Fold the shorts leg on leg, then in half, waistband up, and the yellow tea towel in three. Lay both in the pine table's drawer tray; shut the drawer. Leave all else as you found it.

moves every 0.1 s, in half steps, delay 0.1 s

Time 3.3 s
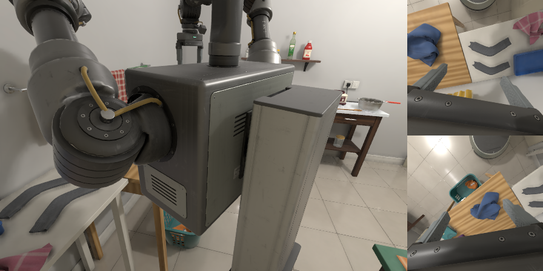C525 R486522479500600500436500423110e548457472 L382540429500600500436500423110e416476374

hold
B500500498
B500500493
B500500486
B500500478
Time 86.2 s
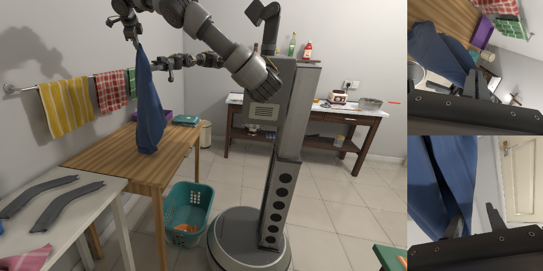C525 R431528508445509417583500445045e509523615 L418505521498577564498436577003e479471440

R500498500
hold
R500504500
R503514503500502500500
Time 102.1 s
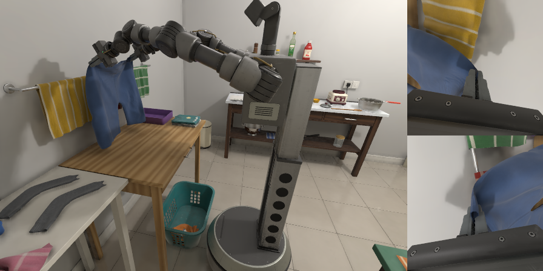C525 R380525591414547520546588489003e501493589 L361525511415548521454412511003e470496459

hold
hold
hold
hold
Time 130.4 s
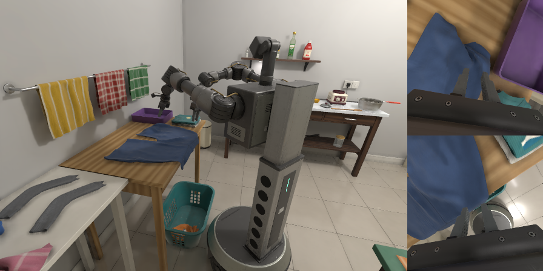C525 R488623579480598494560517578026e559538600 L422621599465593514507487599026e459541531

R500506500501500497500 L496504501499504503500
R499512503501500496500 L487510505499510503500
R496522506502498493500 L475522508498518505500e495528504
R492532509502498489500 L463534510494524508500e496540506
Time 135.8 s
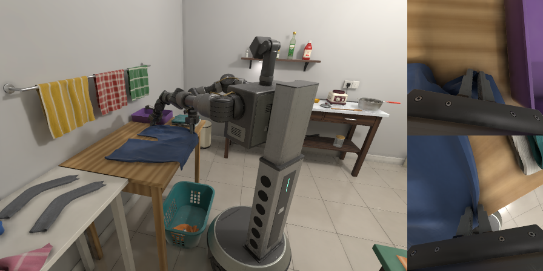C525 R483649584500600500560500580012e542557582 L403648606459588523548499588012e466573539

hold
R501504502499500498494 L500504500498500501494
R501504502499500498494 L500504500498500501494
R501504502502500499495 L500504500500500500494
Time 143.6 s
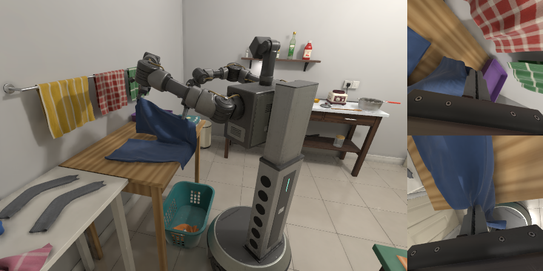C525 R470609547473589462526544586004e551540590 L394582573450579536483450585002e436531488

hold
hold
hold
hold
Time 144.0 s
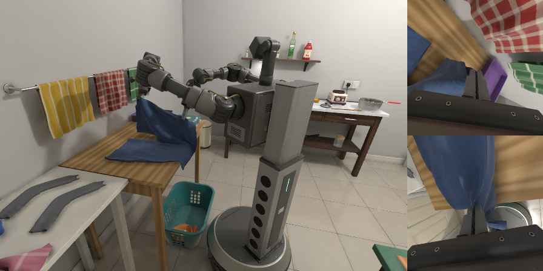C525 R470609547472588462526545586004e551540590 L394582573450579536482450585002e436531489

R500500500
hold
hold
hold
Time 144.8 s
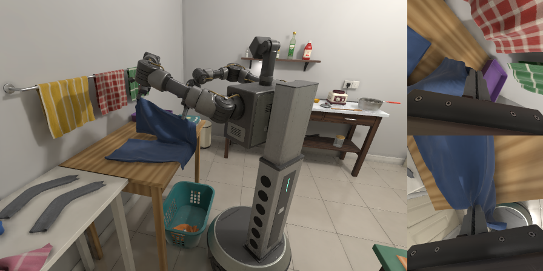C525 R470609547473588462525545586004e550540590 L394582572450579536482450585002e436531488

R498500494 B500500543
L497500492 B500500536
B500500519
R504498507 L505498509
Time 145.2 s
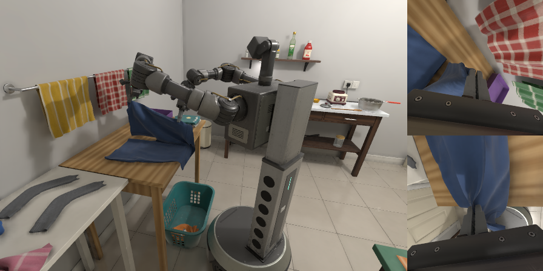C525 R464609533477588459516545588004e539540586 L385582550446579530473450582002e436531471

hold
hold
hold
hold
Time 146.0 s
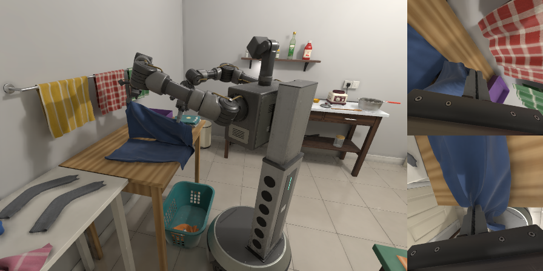C525 R464609533477588459515545588004e538540586 L385582550446579530472450582002e437531471

hold
hold
R501500502 L501500504
R504500505 L505498509 B500500502
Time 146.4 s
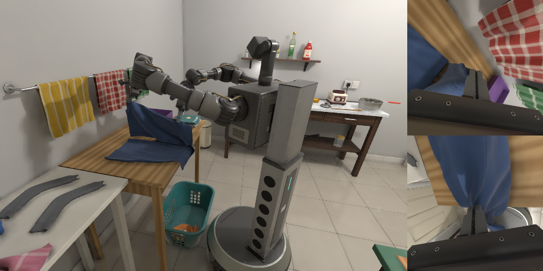C525 R464609533477588459515545588004e538540586 L385582550446579530472450582002e437531471

R504500507500502500500 L506498511500502500500 B500500505
R504498507 L504498511 B500500508
R503498508500502500500 L504500511500502500500 B500500510
R504498511500502500500 L506500517500502500500 B500500512
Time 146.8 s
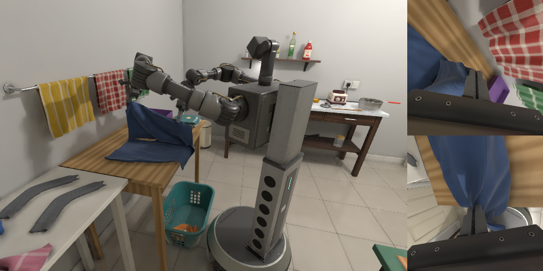C525 R464609533477588459515545588004e538540586 L385582550446579530472450582002e437531471

R507500514500504500500 L509500526500504500500 B500500515
R508500518500504500500 L511498532500504500500 B500500517
R510500522500506500500 L513498538500506500500 B500500518
R512500528500506500500 L515498544500506500500 B500500519
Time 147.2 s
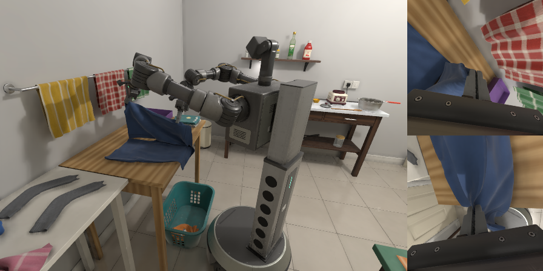C525 R463609530478588458513545588004e535540587 L384582546445579528470450582002e439531469

R513500532500506500500 L517500549500506500500 B500500521
R514500533500508500500 L519500555501508502500 B500500522
R514498535500508500500 L519500557501508502500 B500500523
R517498537500508500500 L519498561502508499500 B500500523
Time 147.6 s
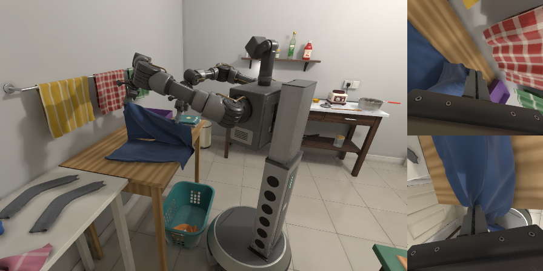C525 R462609529479588458512545589004e532540590 L383582543445579528470450581002e441531467

R515500537500510500500 L520498563502508499500 B500500524
R516500539500510500500 L523498566500510500500 B500500524
R516500541500510500500 L523498568500510500500 B500500525
R516498541500510500500 L521498569500510500500 B500500524
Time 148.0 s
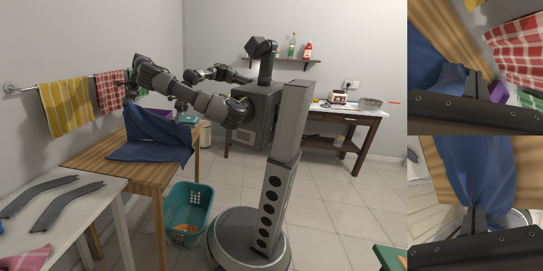C525 R462609528479588458512545589004e528541593 L383582542445579527469450581002e445531467

R516500541499508498500 L521500569500510500500 B500500523
R517500543500508500500 L521500569501510502500 B500500522
R516500541500510500500 L521500567501510502500 B500500521
R516500539500510500500 L520498565500508500500 B500500520
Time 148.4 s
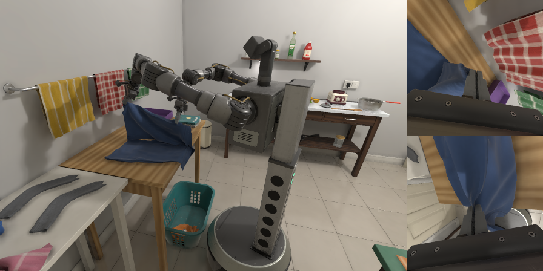C525 R462609528479588458511545589004e525541597 L383582542445579527469450581002e449532470

R515500537500508500500 L521498561500508500500 B500500518
R514500535500508500500 L519498557500508500500 B500500516
R513498532500508500500 L519498555500508500500 B500500515
R512498528500506500500 L514498548500506500500 B500500513
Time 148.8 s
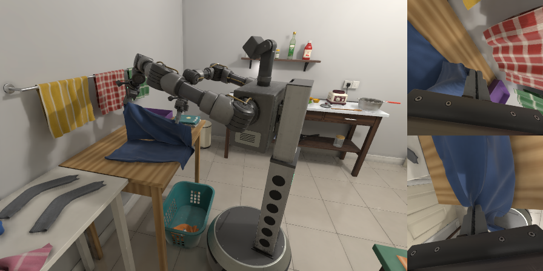C525 R462609529478588458512545588004e523542601 L383582544445579528470450581002e454532473

R511498526500506500500 L512500542501506502500 B500500510
R510500522500506500500 L510500537503506501500 B500500508
R508500518 L511500532 B500500506
R507500514500502500500 L508498525500502500500
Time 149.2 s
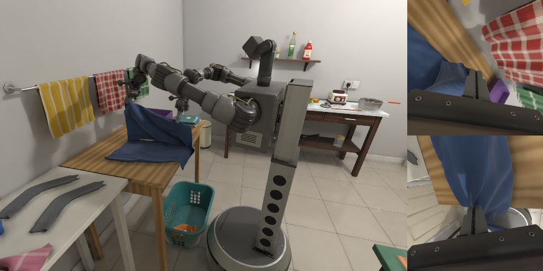C525 R463609531478588458513545588004e522542604 L384582546445579529471450582002e458533477

R506498511500502500500 L507498521500502500500
R504498511 L505498515500502500500
R503498508500502500500 L506498511500502500500
R501500504 L502498506
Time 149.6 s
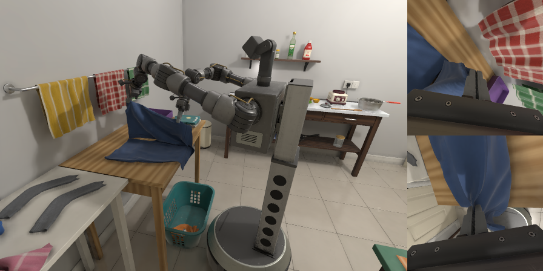C525 R464609533477588459514545588004e523542605 L385582550446579530472450582002e460534481

hold
R502500499
hold
hold
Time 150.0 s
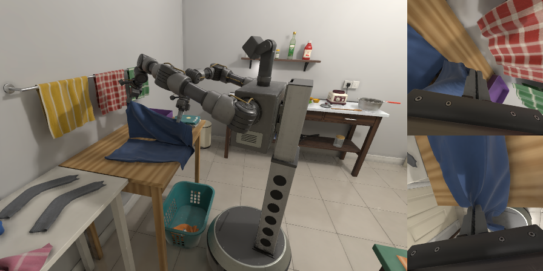C525 R464609533477588459515545588004e523542606 L385582550446579530472450582002e460534482

hold
hold
hold
hold
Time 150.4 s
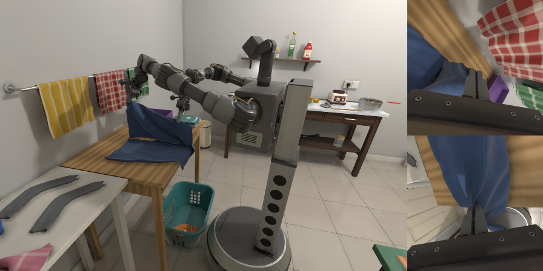C525 R464609533477588459515545588004e523542606 L385582550446579530472450582002e460534482

hold
hold
hold
hold
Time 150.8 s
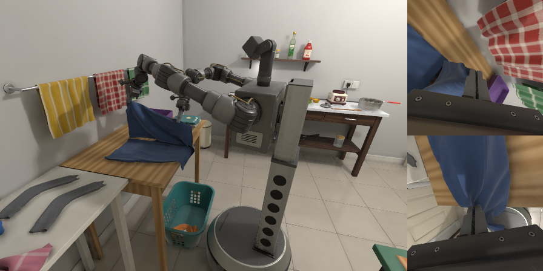C525 R464609533477588459515545588004e523542606 L385582550446579530472450582002e460534482

hold
hold
hold
hold
hold
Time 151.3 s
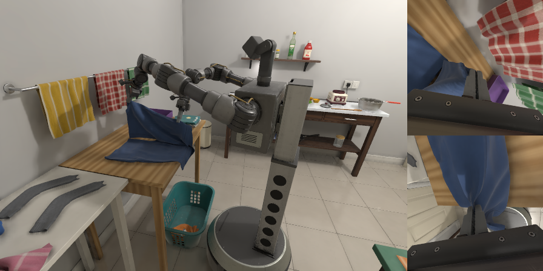C525 R464609533477588459515545588004e523542606 L385582550446579530472450582002e460534482

hold
hold
R499500492 L497504486502496499500
R498502482503498501500 L492508471503494497500
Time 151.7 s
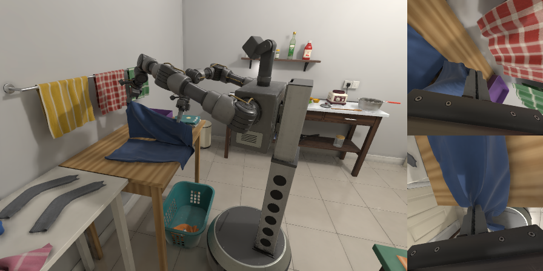C525 R464609533477588459515545588004e523542606 L385582550446579530472450582002e460534482

R495506468503496503500 L486516452504490494500
R495508460504494505500 L481520439504486494500
R493510456504494505500 L481526432506484494500
R494512458506494504500 L482528434506484494500
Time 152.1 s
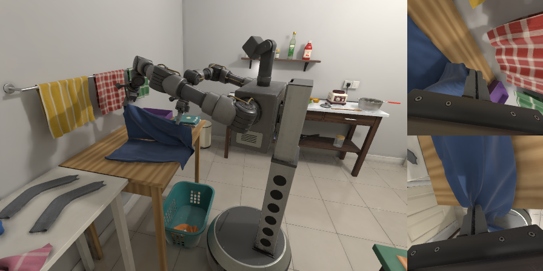C525 R463610527476589460511543589004e521542602 L382585541446579528464448578002e456535473

R495514455506494504500 L482530436506484494500
R493516456504494505500 L482532436506484494500
R494518458506494504500 L483536438506484492500
R494520458507492502500 L483540438506482492500
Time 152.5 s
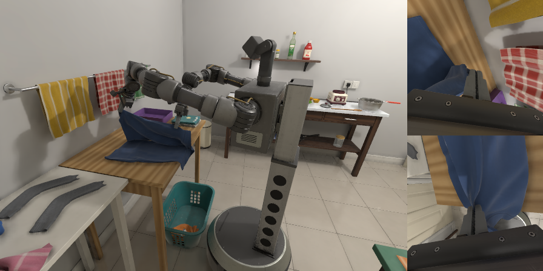C525 R462613518475589462507540591004e516543595 L379592528447581526454447571002e450538461

R496522459507490502500 L484540442506480492500
R496526459507492502500 L484542442508480493500
R495528461507492502500 L484546446508482493500
R495528461507492502500 L484548448506482492500
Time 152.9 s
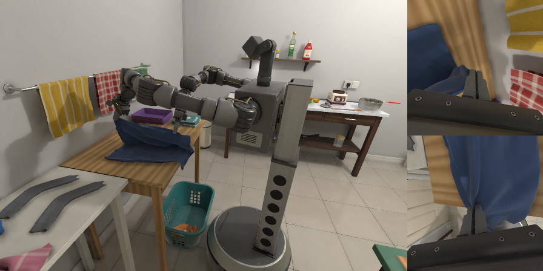C525 R461618510476591466501536593004e512544586 L376600516448582523442446562002e447543452

R496530463507492502500 L485552450506480492500
R497532465506492500500 L486554452506480494500
R495532468506492500500 L489556455506484494500
R496532470506492500500 L488556458504486494500
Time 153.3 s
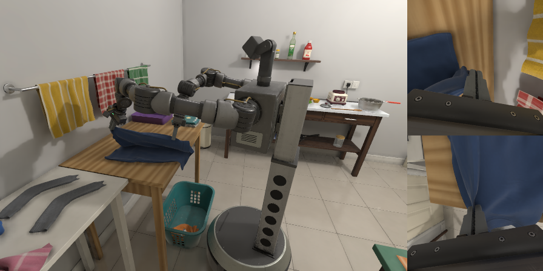C525 R460624503477592469495531595004e508547576 L373611506450584520432447551002e445550445

R497534472507492502500 L488558460504486494500
R497534473505492502500 L490562463504484494500e497528484
R498534475504492501500 L490562465504486494500
R499534477504494501500 L491562467504486494500
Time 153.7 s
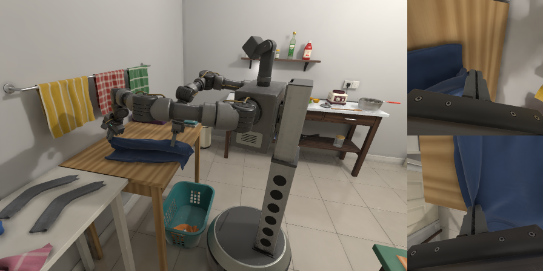C525 R459631497478593471490527596004e506550568 L371623498452586517425449543002e444557440

R498528482504496501500 L493552475503488497500
R500522487504496501500 L494540483504492499500
R501512496 L497520492502496499500
hold
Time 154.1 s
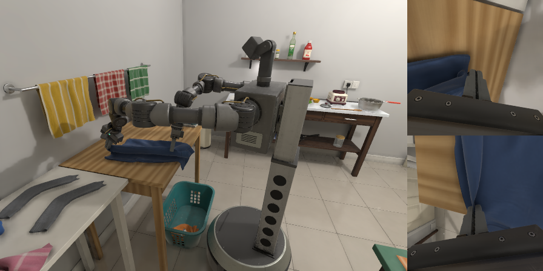C525 R458637494479594473487524596004e505553562 L369633493453587516421450536002e443562438

hold
hold
R502498499
R502500499 L498500501
R501504497 L497506499500498500500
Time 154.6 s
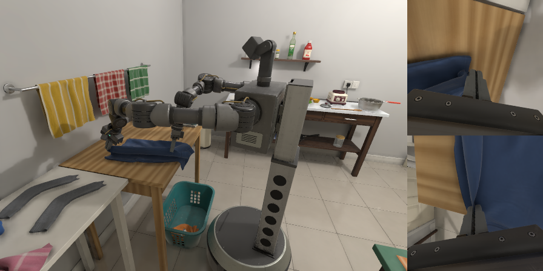C525 R458637494479594473487524596004e505554562 L369633493453587516421450536002e443563438

R501512497 L497516497
R501518496501500497500 L494526494499498498500
R500522494503500497500 L490534491501498497500
R500522494 L492538490501496496500
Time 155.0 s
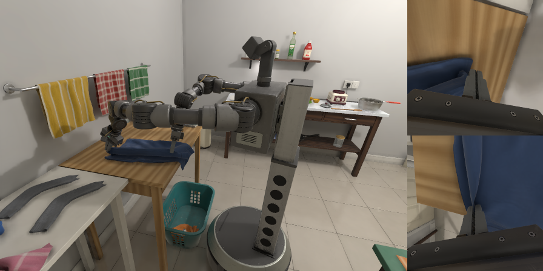C525 R458639493479594474487524596004e504555561 L369636492453587516420451535002e443565439

R500522494503498497500 L492534490
R501516496 L494526494499498498500
R503512497 L494518496500498500500
hold
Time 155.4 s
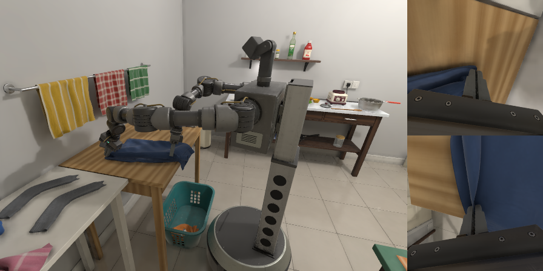C525 R458643492481595475487522597004e504558557 L368643491456588515418453534002e444569440

hold
R502500499
hold
R502500499500500500522 L498500501500498500524
hold
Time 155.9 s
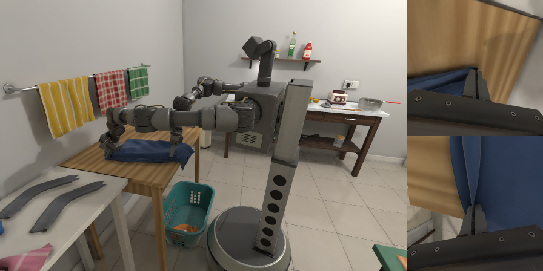C525 R458644492481595475487522597004e504558557 L368644490456588515418453534002e444570441

hold
hold
hold
hold
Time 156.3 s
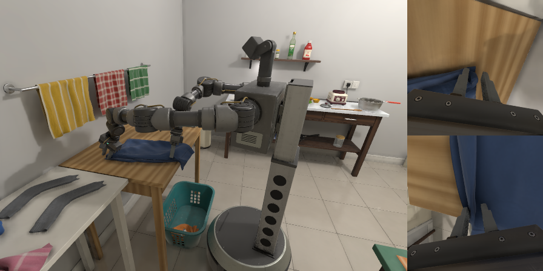C525 R458644491481595475487522597026e504558557 L367645490456588515418453533026e444570441

R501496489495500504500e501492502 L490492495501500502500
R504488480490500508500e501496515 L480484490501500504500
R507474478488502508500 L477468482502500506500
R511460483488502508500 L483452481503502508500
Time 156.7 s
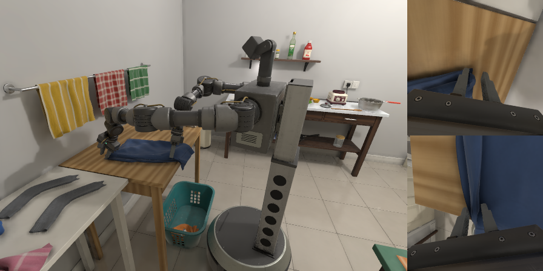C525 R458642489478593471486526596026e504557558 L365643489454588516419452533026e444569441

R512450492490502508500 L493440479502500506500
R511442494493502504500 L502434482501500504500
R510440499496504501500 L507430485501500504500
R515442501497506499500 L512432485501500502500
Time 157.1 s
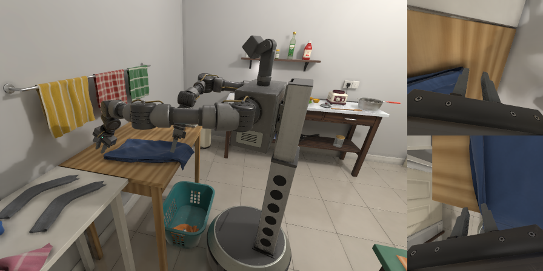C525 R460632487473590466486531594026e505554564 L364631485451586517421448532026e443563435

R523446511499512496500 L519434483499498496500
R531450523500518494500 L530440481499496492500
R536458536502518493500 L538448483499496490500
R538462544502518493500 L542456481499496490500
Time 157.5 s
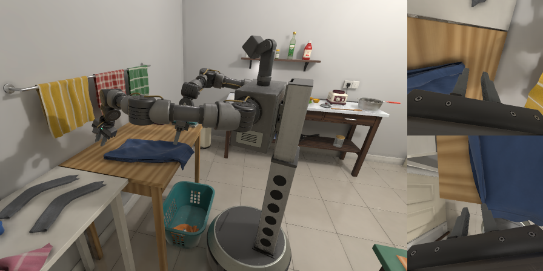C525 R465621490473591468496532595026e506546567 L368618482453587516419450531026e444556429

R540470548502516493500 L545464483499496490500
R540476550502514493500 L545470484499496490500
R534482543501512496500e517476537 L538476487499498492500e507476483
R526486531501508496500 L527484493498500494500e506478487
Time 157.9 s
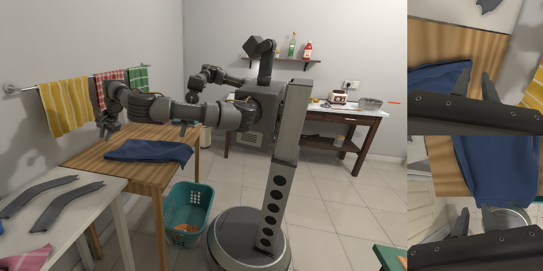C525 R473616500473592472508531595026e509541575 L377611478458590514415456529026e445551424

R514494516 L516492497499500496500e503486497
R506498506 L506498498
hold
hold
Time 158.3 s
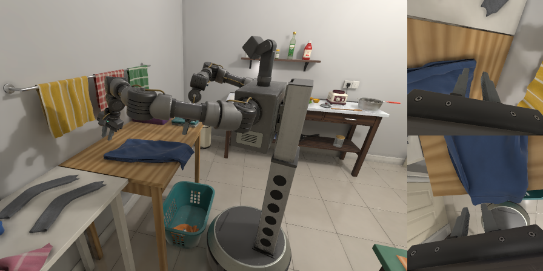C525 R476615503474593473511531595026e511538579 L380609477460591514414458529026e446548422

hold
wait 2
L501500502
hold
hold
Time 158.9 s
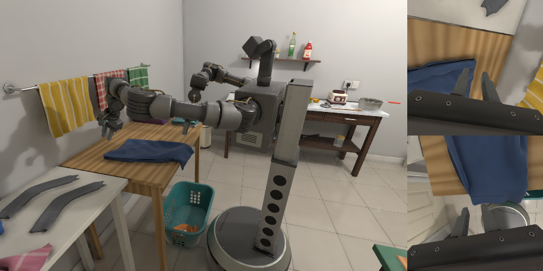C525 R476615503474593473511530595026e511538579 L380609477460591514414458529026e446548422

hold
L508506510499498496540e500492513
L513514521499494492540e499486528
L521526535497492486540e499480551
L525534542496490482540e497486566
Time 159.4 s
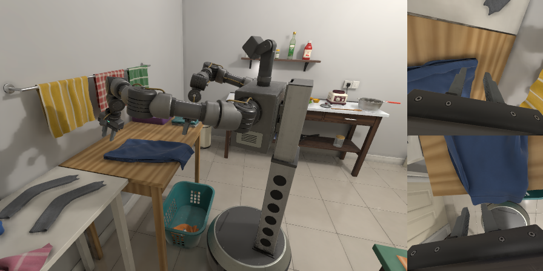C525 R476615503474593473511530595026e511538579 L381611479462592513413460528043e446547425

L526540544495488480540e500488574
L527544542497488478528e501496578
L526546540497488478500e502508580
L524548538497488478500
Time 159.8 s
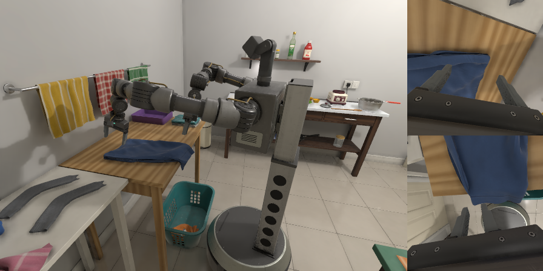C525 R476615503474593473511530595026e511538579 L386619488474596508406473522100e445544439

L523550536495488479500
L522554533495488479500e512536597
L519556531495488479500e519544605
L515556526495490480500e526554607
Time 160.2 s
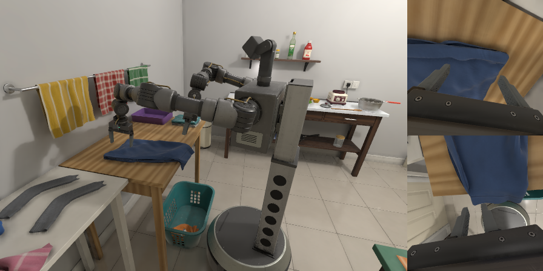C525 R476615503474593473511530595026e511538579 L390627494487599504402487515100e447550457

L511556520495492487500e523558585
L506556511497496492500
L503550501499498496500
L499540498
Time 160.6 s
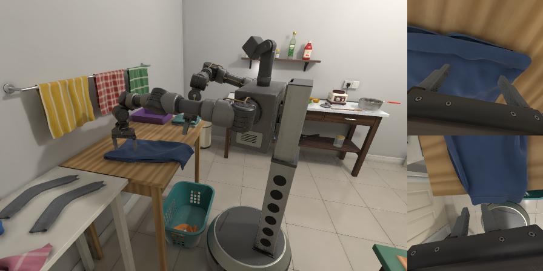C525 R476615503474593473511531595026e511538579 L393640499500600500400500509100e451561474

hold
L501508502
hold
hold
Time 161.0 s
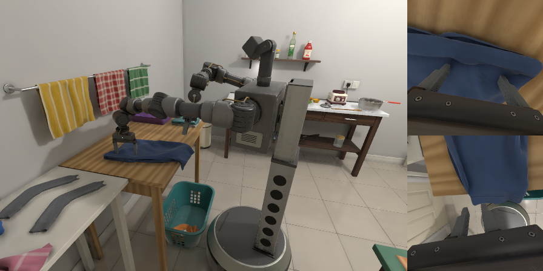C525 R476615503474593473511530595026e511538579 L393645499500600500400500508100e452565475

hold
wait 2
L499498498
hold
hold
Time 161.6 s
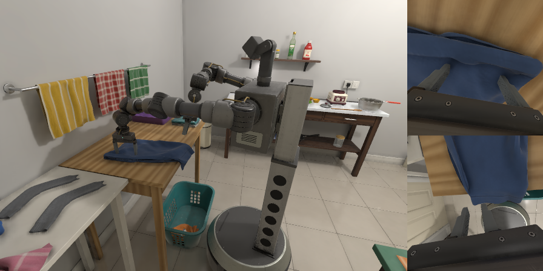C525 R476615503474593473511530595026e511538579 L393646499500600500400500508100e452565475

L500500500
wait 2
L500500494
L500500487
L499500479
